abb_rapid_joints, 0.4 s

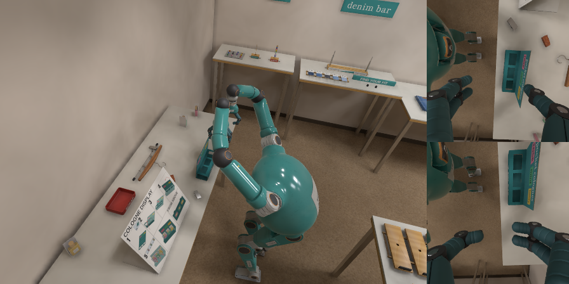R joints 161 86 -86 106 -47 115 -115, 361 -249 311, -1 0 -100, 100 -5 -1, 42, tips 0 -30 129, 12 29 130, -12 29 131. L joints 157 30 -74 70 -54 108 79, 388 -86 314, 0 1 -100, 100 -5 0, 88, tips 0 54 146, 12 -52 147, -12 -52 147. Torso joints 375. Base. Camera 225 1042 1307, 13 -73 -67, -97 -22 6
T_ROB_R: MoveAbsJ [161.2,86.3,-85.6,105.9,-46.6,115.1,-115.0], vmax, fine, tool0;
T_ROB_R: g_MoveTo 42.4;
T_ROB_R: Set_thumb [0.0,-30.4,129.3];
T_ROB_R: Set_index [11.5,29.0,130.4];
T_ROB_R: Set_middle [-11.5,29.2,130.8];
T_ROB_L: MoveAbsJ [156.6,29.9,-73.6,69.6,-53.6,108.5,79.3], vmax, fine, tool0;
T_ROB_L: g_MoveTo 88.4;
T_ROB_L: Set_thumb [0.0,53.6,145.6];
T_ROB_L: Set_index [11.5,-51.8,147.1];
T_ROB_L: Set_middle [-11.5,-52.0,146.8];
Set_torso [374.9];
Set_base [0.0,0.0,0.0];

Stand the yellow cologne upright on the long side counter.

T_ROB_R: MoveAbsJ [161.3,86.1,-85.6,105.9,-46.6,115.1,-114.8], vmax, fine, tool0;
T_ROB_R: g_MoveTo 42.7;
T_ROB_R: Set_thumb [0.0,-30.5,129.3];
T_ROB_R: Set_index [11.5,28.9,130.2];
T_ROB_R: Set_middle [-11.5,29.3,130.7];
T_ROB_L: MoveAbsJ [156.5,30.2,-73.6,69.9,-53.5,108.4,79.3], vmax, fine, tool0;
T_ROB_L: g_MoveTo 88.1;
T_ROB_L: Set_thumb [0.0,53.3,145.3];
T_ROB_L: Set_index [11.5,-52.2,147.0];
T_ROB_L: Set_middle [-11.5,-52.3,146.8];
Set_base [18.7,40.4,-0.9];
